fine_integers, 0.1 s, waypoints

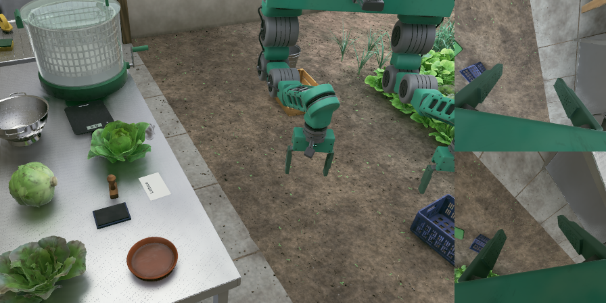R 481 -151 219, 0 0 -100, 0 -100 0, 104. L 535 235 221, 0 0 -100, 0 -100 0, 104. Base. Camera 1429 -373 1040, -78 -2 -63, -5 100 4
48074,-15111,21937,31399,2,-17,10400,53457,23504,22101,31400,0,19,10400,0,0,0

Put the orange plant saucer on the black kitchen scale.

48071,-15069,21931,31415,0,0,10400,53454,23546,22094,31417,-1,2,10400,152,-536,147
